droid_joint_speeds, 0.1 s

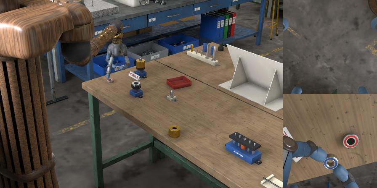R joints -47 60 48 54 -40 -97 -89, 798 131 81, 4 2 -100, -15 99 2, 24, tips 0 -22 162, 122 0 174, 0 22 162, -121 0 174. L joints -12 88 82 126 -85 -102 -46, 446 579 291, 15 -1 -99, -39 -92 -5, 195, tips 0 110 179, 110 0 179, 0 -110 179, -110 0 179. Torso joints 399. Base. Camera -986 -1338 1094, 72 52 -46, 58 -81 0

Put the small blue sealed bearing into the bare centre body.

[-0.30, -0.28, -0.02, 1.06, 0.20, -0.16, -0.32, 0.95, 0.000, 0.000, 0.000, 0.000, 0.000, 0.000, 0.000, 0.000, 0.000, 0.000, 0.000, 0.000, 0.00, 0.00, 0.00, 0.00, 0.00, 0.00, 0.01, 0.00, 0.000, 0.000, 0.000, 0.000, 0.000, 0.000, 0.000, 0.000, 0.000, 0.000, 0.000, 0.000, 0.000, 0.000, 0.000, 0.00]
